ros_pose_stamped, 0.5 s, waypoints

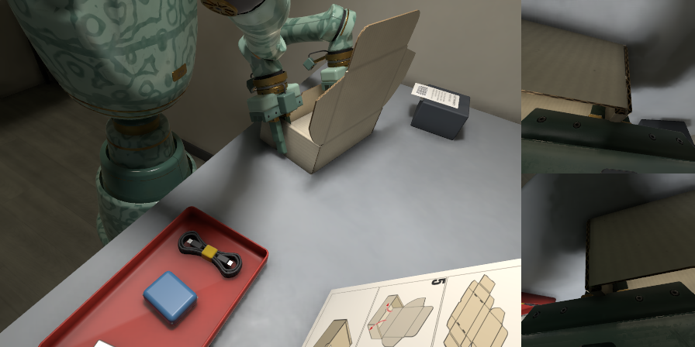R 438 -57 843, 43 -20 -88, 44 90 1, 13. L 539 154 840, 40 -18 -90, 44 90 1, 9. Base. Camera 531 -589 1263, -18 70 -69, 93 35 10
right_pose: {position: {x: 0.4377, y: -0.0574, z: 0.8429}, orientation: {x: 0.221, y: 0.944, z: -0.051, w: 0.241}}
right_gripper: {position: 0.0131}
left_pose: {position: {x: 0.5393, y: 0.1536, z: 0.8405}, orientation: {x: 0.220, y: 0.950, z: -0.044, w: 0.218}}
left_gripper: {position: 0.0091}
base: {forward: 0.0000, left: 0.0000, turn_left: 0.000}

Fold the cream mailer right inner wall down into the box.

right_pose: {position: {x: 0.4391, y: -0.0582, z: 0.8488}, orientation: {x: 0.218, y: 0.941, z: -0.061, w: 0.253}}
right_gripper: {position: 0.0242}
left_pose: {position: {x: 0.5397, y: 0.1523, z: 0.8431}, orientation: {x: 0.218, y: 0.946, z: -0.049, w: 0.235}}
left_gripper: {position: 0.0241}
base: {forward: 0.0001, left: 0.0001, turn_left: 0.000}
